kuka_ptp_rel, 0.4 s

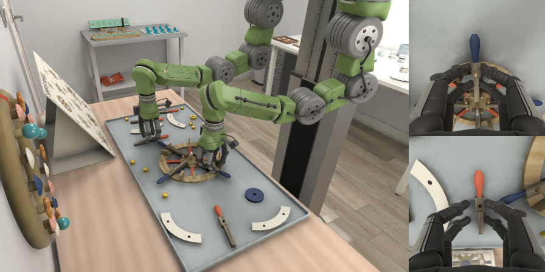R joints -1 8 58 39 133 130 45, 580 -189 29, 1 0 -100, 2 100 0, 25, tips 19 -20 146, 18 20 147, -18 21 147, -18 -20 147. L joints -15 -21 78 51 128 138 -18, 470 89 34, 0 0 -100, 95 32 0, 13, tips 19 12 147, 18 -17 147, -18 -12 146, -18 11 146. Torso joints 660. Base. Camera 881 723 630, -43 -72 -54, -87 50 3

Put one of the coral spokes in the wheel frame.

R: PTP_REL {A1 0.89, A2 -0.27, A3 0.97, A4 -0.17, A5 -0.59, A6 0.89, A7 -1.48}
R: GRIP(24.7)
L: PTP_REL {A1 0.03, A2 0.23, A3 -0.88, A4 0.24, A5 0.58, A6 -0.80, A7 0.55}
L: GRIP(0.0)
